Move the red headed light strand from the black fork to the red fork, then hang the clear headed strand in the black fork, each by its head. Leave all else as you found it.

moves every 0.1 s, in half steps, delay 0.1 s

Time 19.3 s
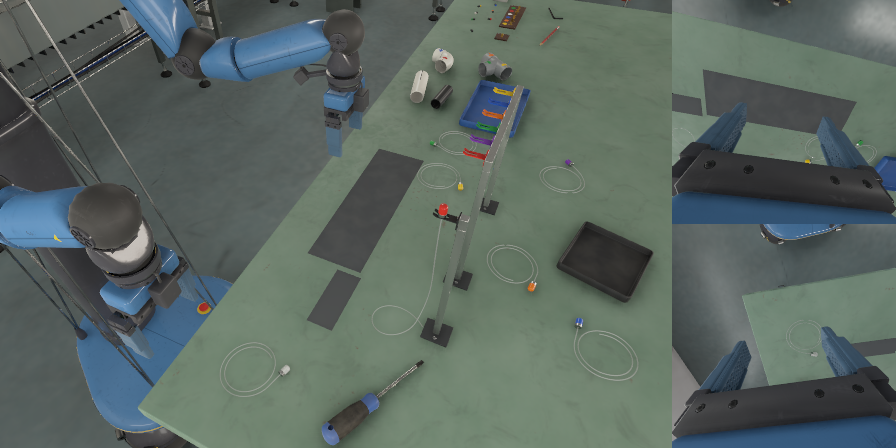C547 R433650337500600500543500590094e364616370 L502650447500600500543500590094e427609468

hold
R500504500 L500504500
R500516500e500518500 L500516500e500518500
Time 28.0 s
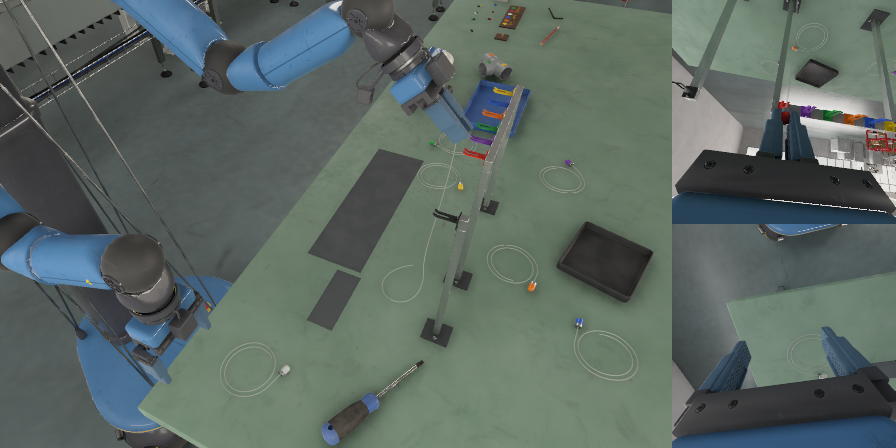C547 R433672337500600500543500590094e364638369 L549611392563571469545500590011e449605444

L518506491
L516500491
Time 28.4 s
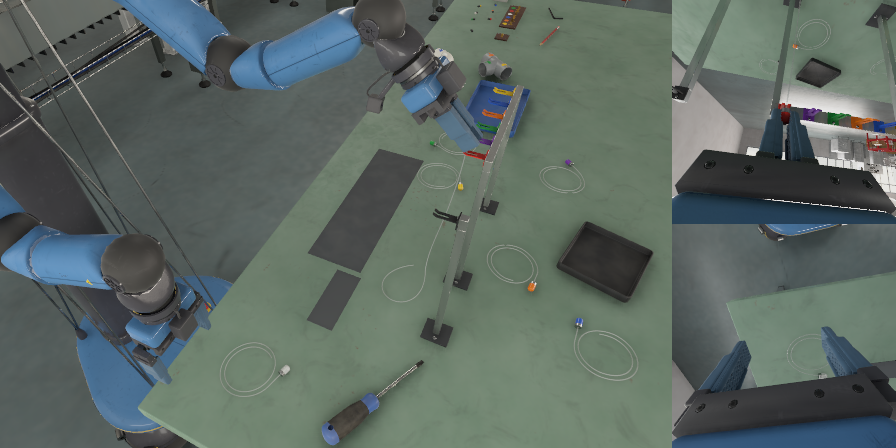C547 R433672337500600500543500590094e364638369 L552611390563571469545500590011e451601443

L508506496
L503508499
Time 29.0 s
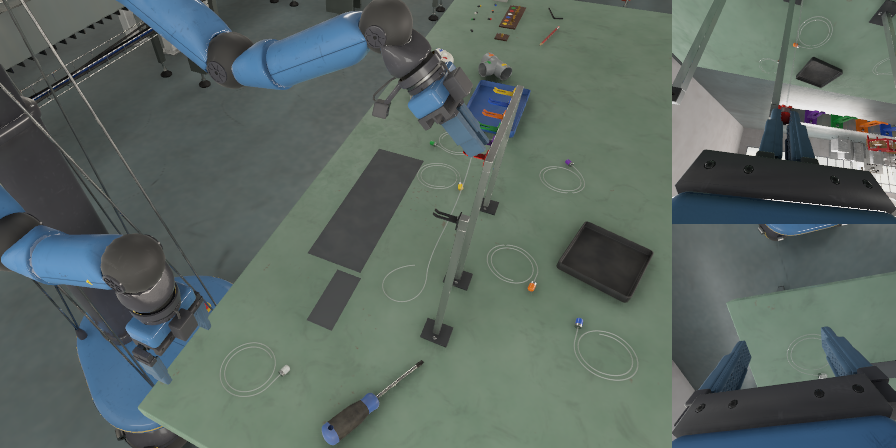C547 R433672337500600500543500590094e364638369 L554613390563571469545500590011e451601443

L498500499500500500517
hold
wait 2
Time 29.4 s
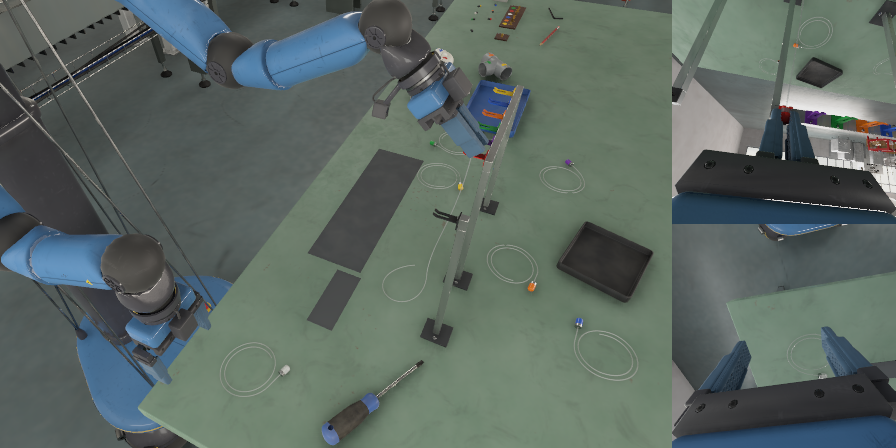C547 R433672337500600500543500590094e364638369 L554613390563571469545500590028e451601443

hold
hold
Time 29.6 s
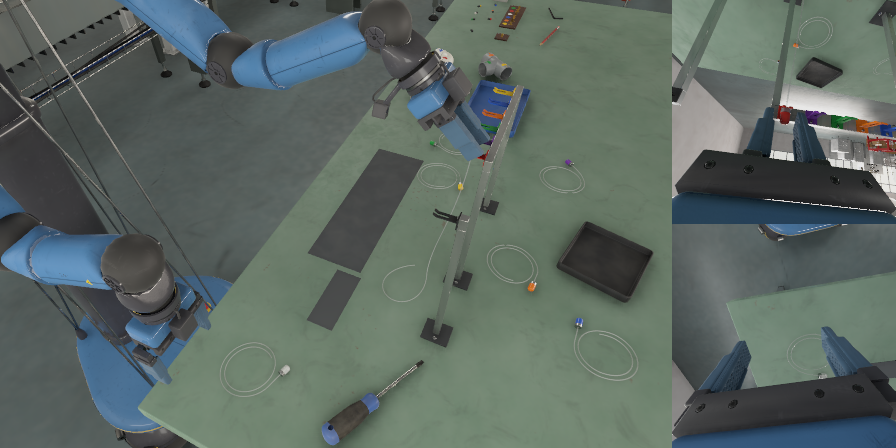C547 R433672337500600500543500590094e364638369 L554613390563571469545500590028e451601443

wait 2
R509510499499494497460 L489488509
R522520497498488495460 L473476516
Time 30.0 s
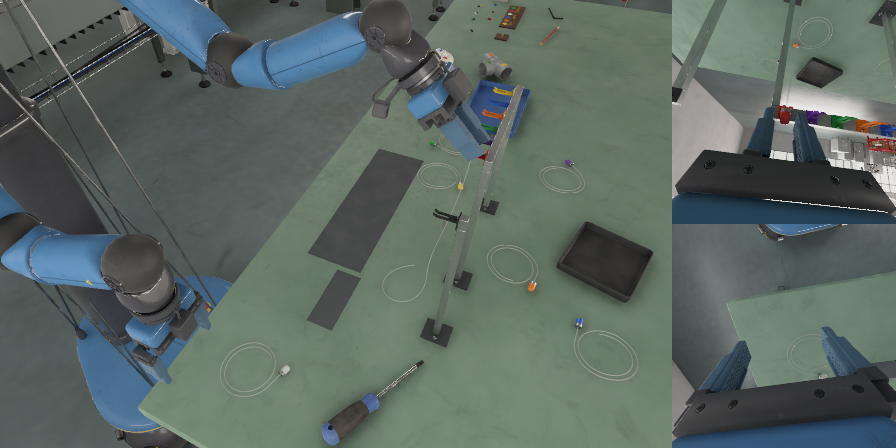C547 R435674337501600499540500592094e364638370 L552611391563571469545500590028e451602444

R535526497496482492460 L459464522
R544526496494476492500 L449456527
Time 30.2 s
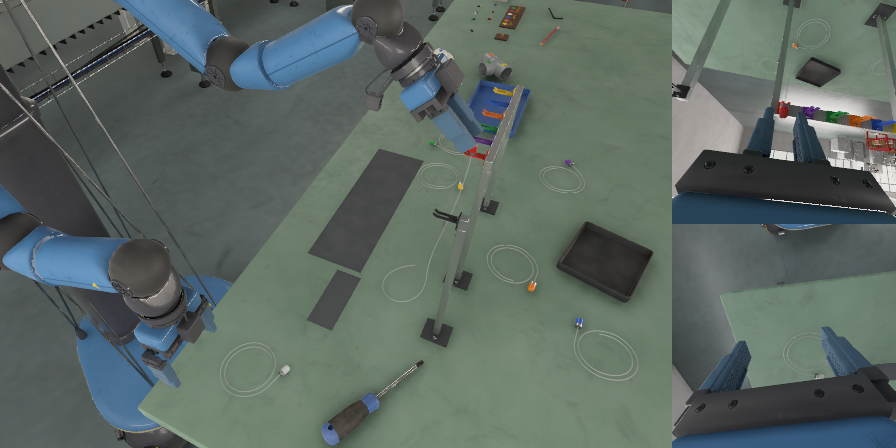C547 R438676336503600499535500594094e366638369 L548608393563571468545500590028e449605445

R547518497496470492500 L444454527
R547510499499468496460 L449458525
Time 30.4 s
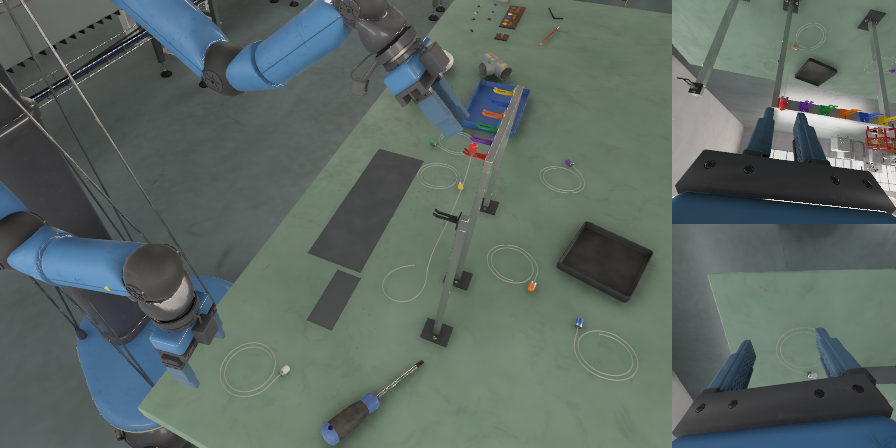C547 R444679336506600498521501598058e368637369 L541602396564570468545500589028e447607445

R544500500498466499462 L460470518
R542494502497466501500 L475478512
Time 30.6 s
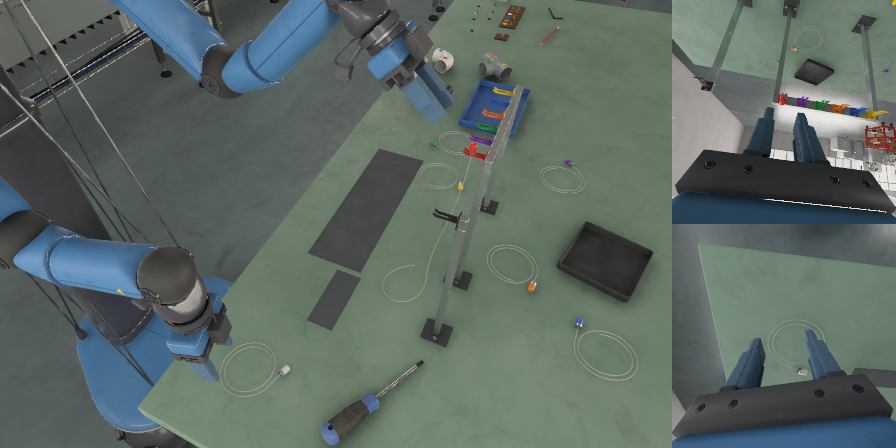C547 R448679336506600498511501599046e372635368 L537599398564570468545500590028e446609446

R539492503499466502500 L487490508
R539490503499466502500
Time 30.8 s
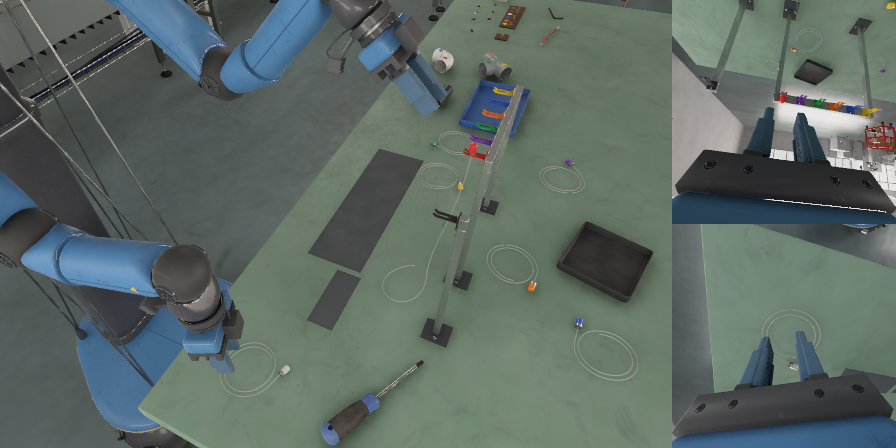C547 R452678336506600498498502600028e376633367 L536598399563571468545500590028e446609446

R539492503499466502500
R539492503499466502500
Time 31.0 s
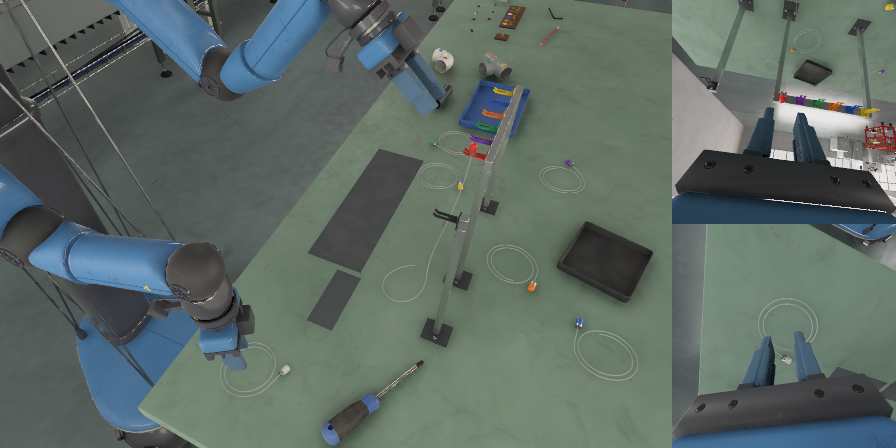C547 R457677337505600499484502599028e380630366 L536598399563571469545500590028e446609446

R539492503499466502500
R539490503499466502500 L498498499
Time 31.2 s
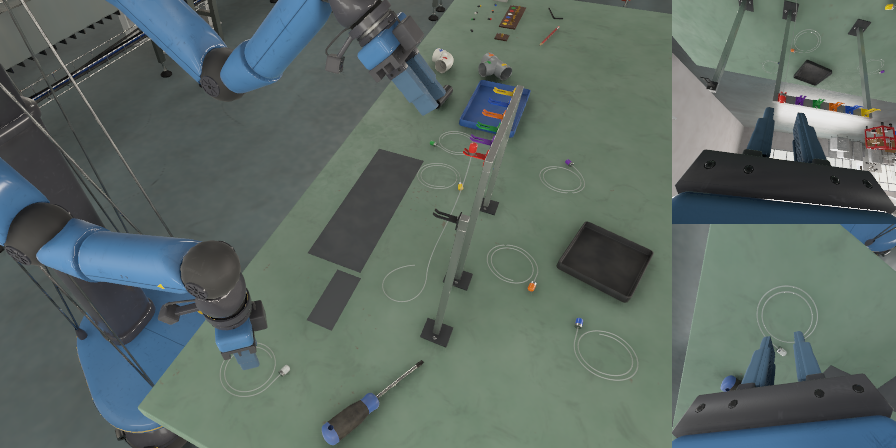C547 R463676337504600499468502595028e385628365 L536598399563571469545500590028e446609446

R539488503499468502500
R539488503499468502500
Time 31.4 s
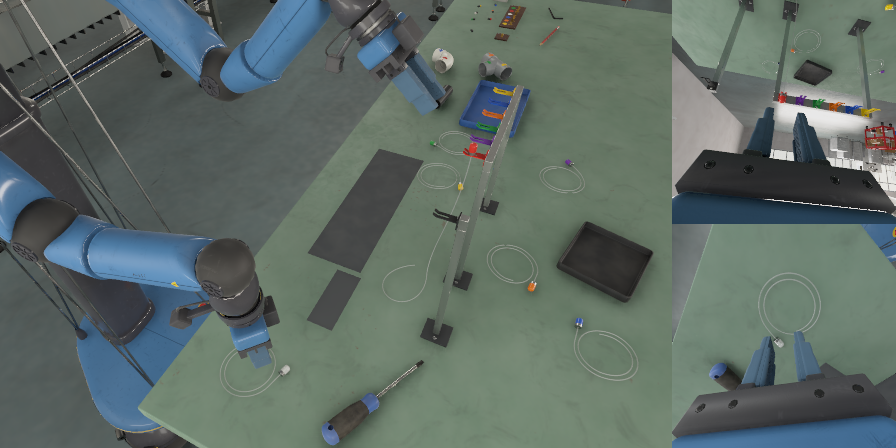C547 R467675337503600500456502590028e389625364 L536598399563571469545500590028e446609446

R535494502499466502500
R531502502501466503500
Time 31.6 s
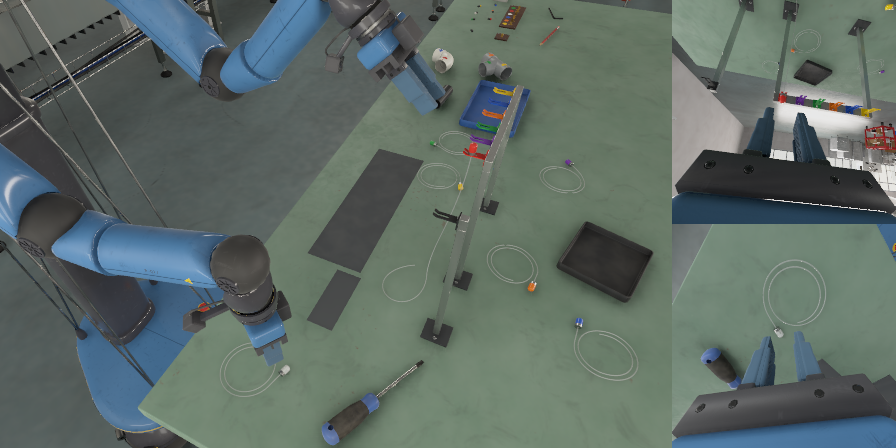C547 R471675337502600500445501583028e393621363 L536598399563571469545500590028e446609446

R523510501499470502500
R515518501499474502500
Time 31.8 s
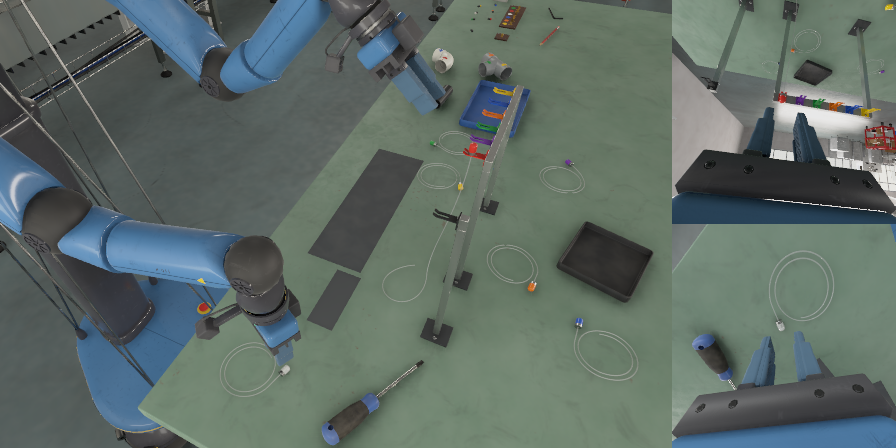C547 R473676338501600500436500577028e396619363 L536598399563571469545500590028e446609446

R508520501499480502500
R502516501500488500500
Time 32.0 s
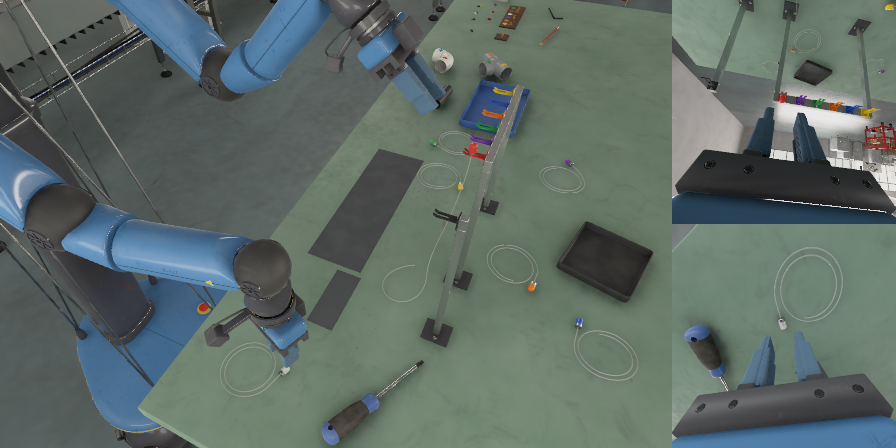C547 R474678338500600500431500573028e398617362 L536598399563571469545500590028e446609446

R500510500500494500500
hold
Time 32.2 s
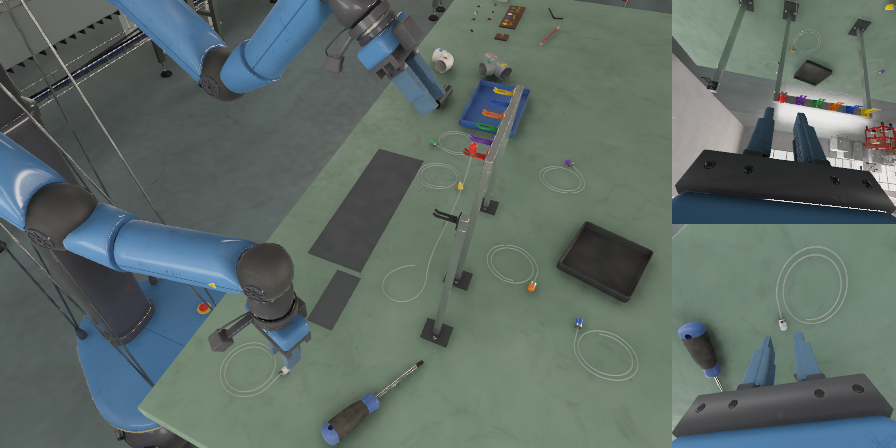C547 R474680338500600500429500571028e398617362 L536598399563571469545500590028e446609446

hold
hold
R499514502500498500500
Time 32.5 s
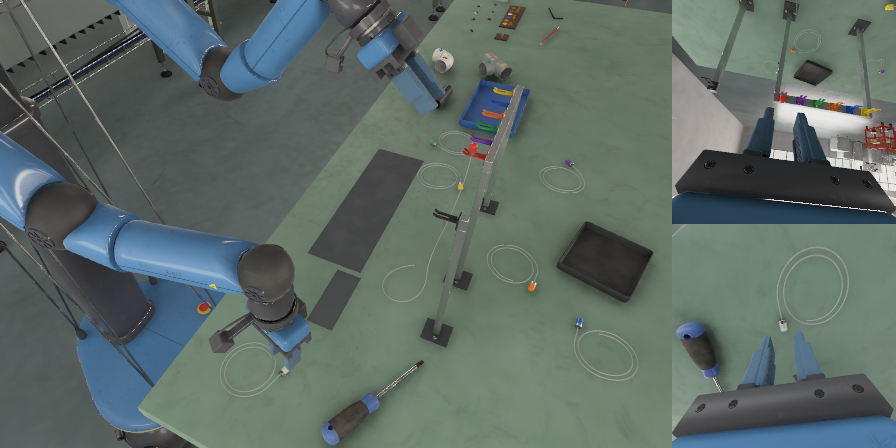C547 R474679338500600500429500571028e398617362 L536598399563571469545500590028e446609446

R499528502500496500500
R499532502499496497500
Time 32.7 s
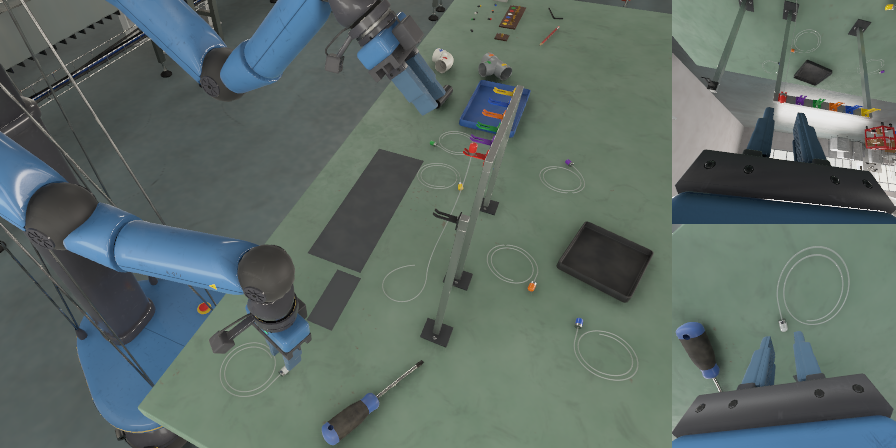C547 R474682338500600500429500570028e398617362 L536598399563571469545500590028e446609446

R500528500499496497500
R500524500
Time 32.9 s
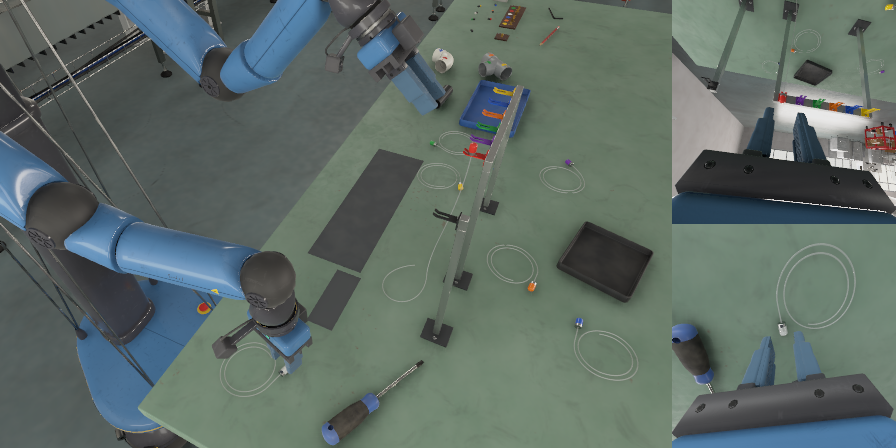C547 R474685338500600500427501569028e398617363 L536598399563571469545500590028e446609446

R500518500
R500516500
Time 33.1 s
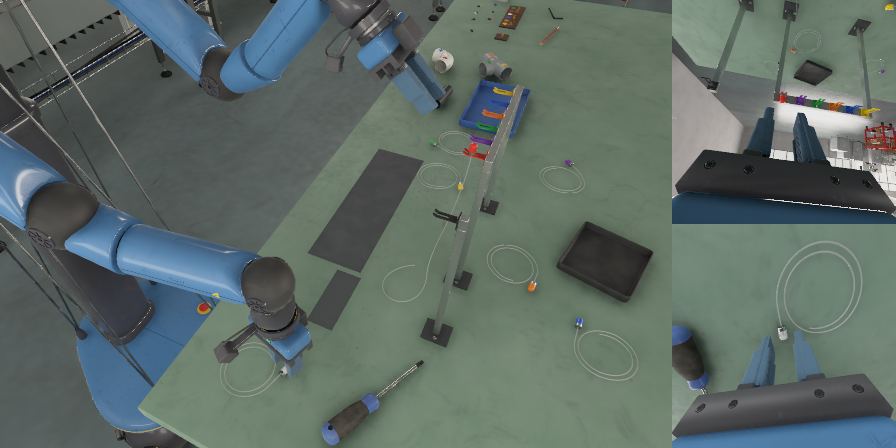C547 R474688338500600500427501568028e399616362 L536598399563571469545500590028e446609446

R500516500
hold
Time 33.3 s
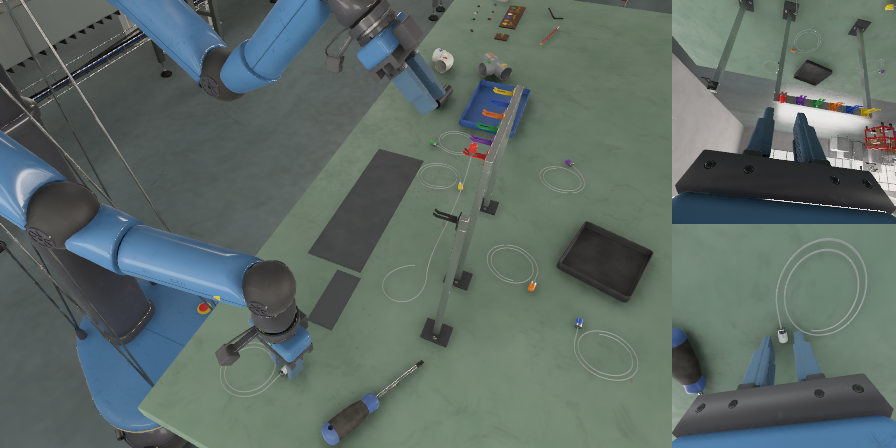C547 R474690338501600500427501568028e399616362 L536598399563571469545500590028e446609446

R497502501
R497500501500500500472
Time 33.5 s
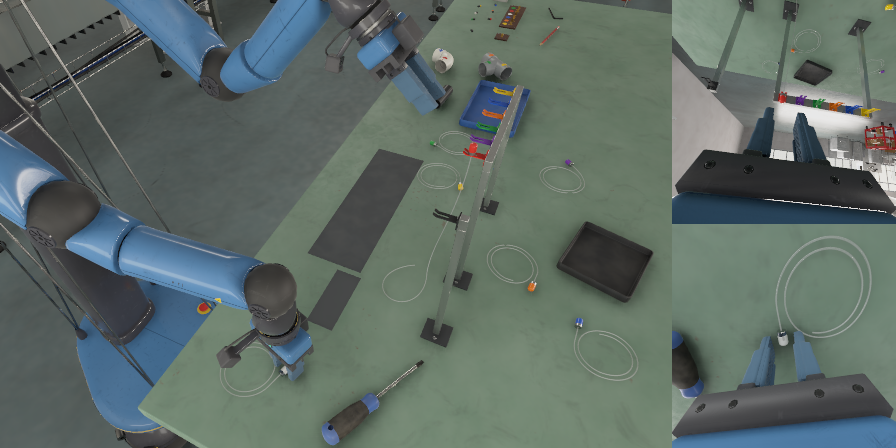C547 R474690338501600500427501568028e399616362 L536598399563571469545500590028e446609446

hold
hold
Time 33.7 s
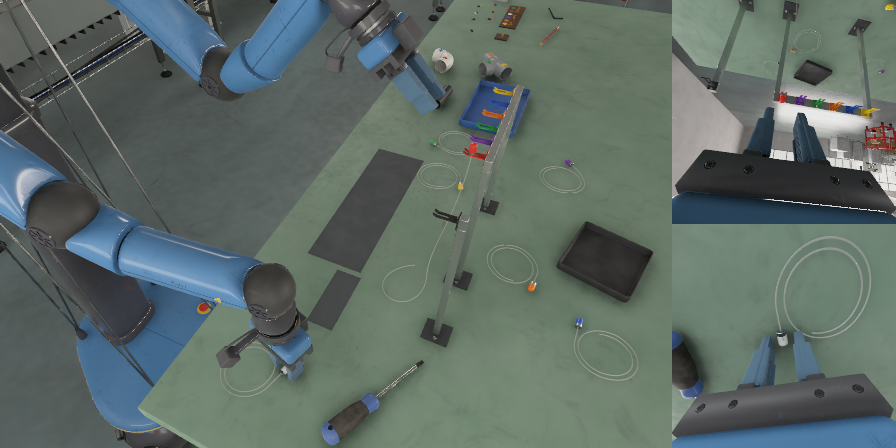C547 R474691338500600500427501568028e399616362 L536598399563571469545500590028e446609446

hold
hold
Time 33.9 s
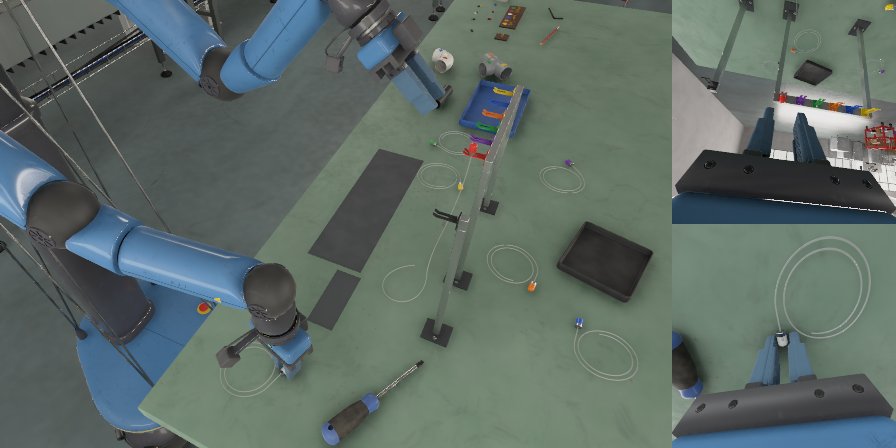C547 R474691338500600500427501568011e399616362 L536598399563571469545500590028e446609446

hold
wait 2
R502492501502504494500
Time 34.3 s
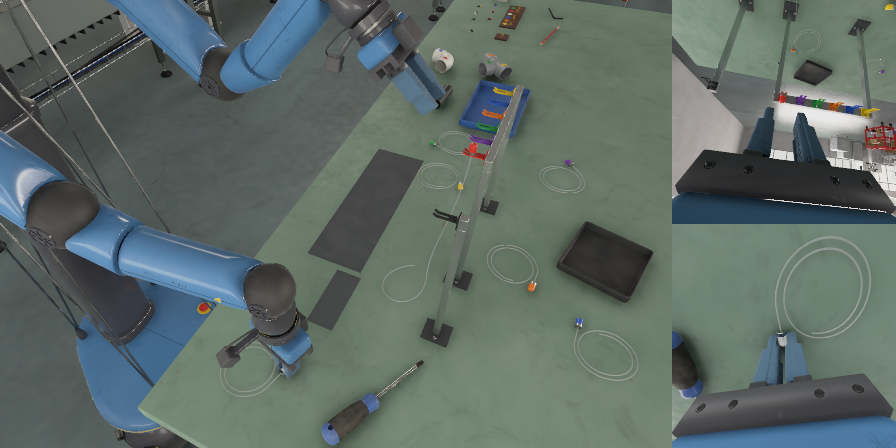C547 R474691338500600500427501568011e399616362 L536598399563571469545500590028e446609446

R506482502502508488500
R509470503502510482500
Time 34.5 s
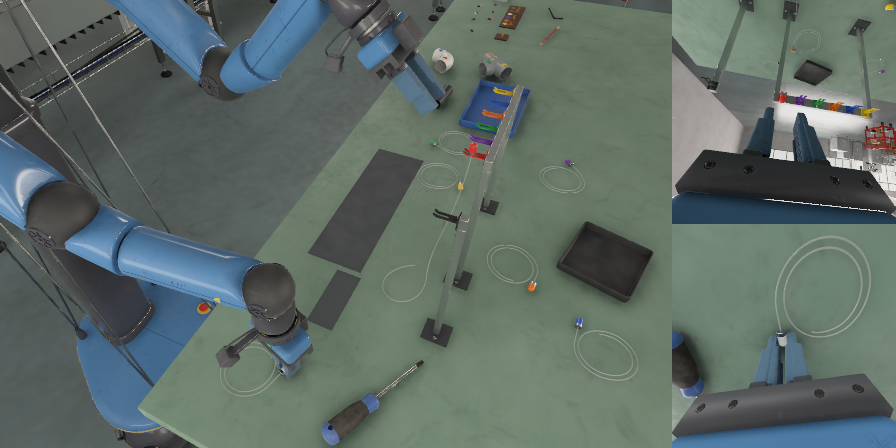C547 R474689338504600500429502570011e396619363 L536598399563571469545500590028e446609446

R514462507504514476500
R521454512506518470500
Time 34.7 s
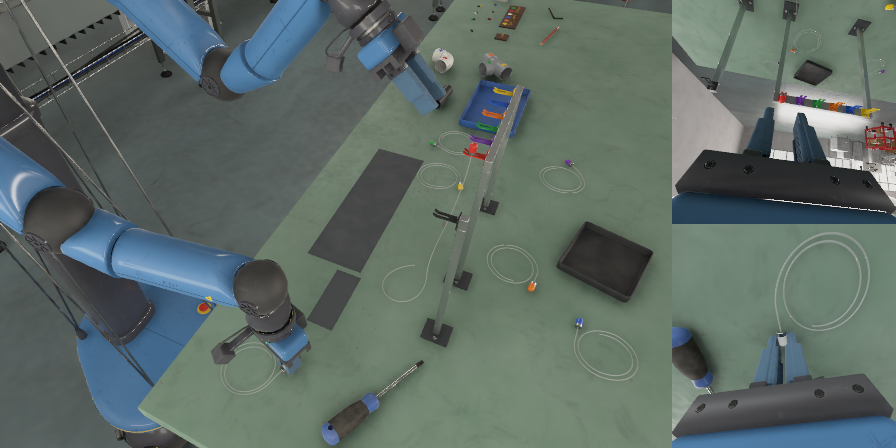C547 R476685339514599501434509574011e392622364 L536598399563571469545500589028e446609446

R527450514507518468500
R531448515506518470500
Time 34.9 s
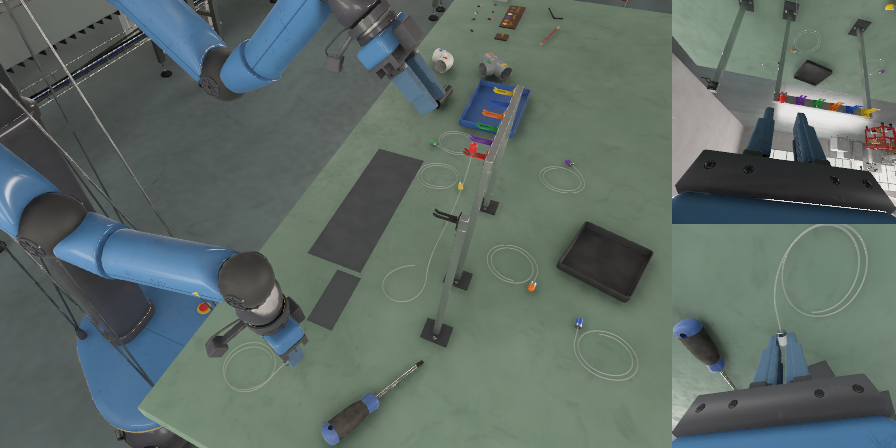C547 R479679340526596502440514579011e388625365 L536598399563571469545500589028e446609446

R534448518506518470500
R538448519507518468500
